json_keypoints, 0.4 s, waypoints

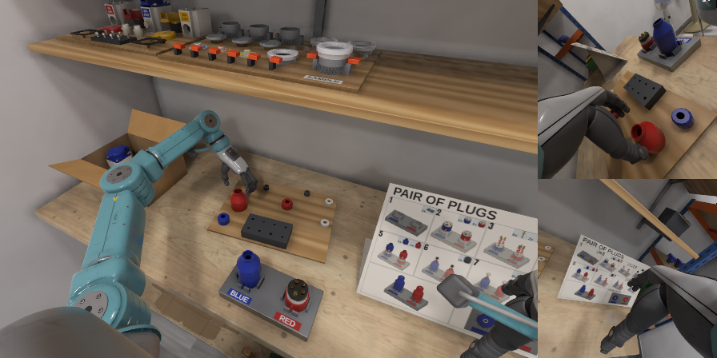R 491 -75 342, 9 11 -99, 99 6 10, 96, tips 15 -12 123, 21 106 124, 4 106 125. L 461 551 102, 0 0 -100, -48 88 0, 71, tips 15 -4 124, 21 -90 126, 4 -90 126. Base. Camera 202 -31 668, 42 64 -65, 84 -55 0
{"right": {"points": [480.6, -88.6, 460.7, 433.6, -78.4, 336.4, 548.9, -71.2, 347.5], "thumb": [15.0, -12.0, 123.1], "index": [21.2, 105.6, 124.3], "middle": [4.0, 106.3, 125.3]}, "left": {"points": [460.6, 550.5, 222.3, 438.7, 590.9, 102.3, 482.4, 510.7, 102.2], "thumb": [15.0, -3.7, 124.3], "index": [20.9, -89.8, 125.5], "middle": [4.4, -90.2, 125.5]}, "base": [0.0, 0.0, 0.000]}

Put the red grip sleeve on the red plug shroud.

{"left": {"points": [459.5, 550.7, 189.6, 438.0, 590.4, 69.3, 481.9, 509.8, 69.9], "thumb": [14.9, -3.0, 124.2], "index": [20.8, -90.0, 125.5], "middle": [4.4, -90.4, 125.5]}, "base": [0.1, -0.2, 0.000]}
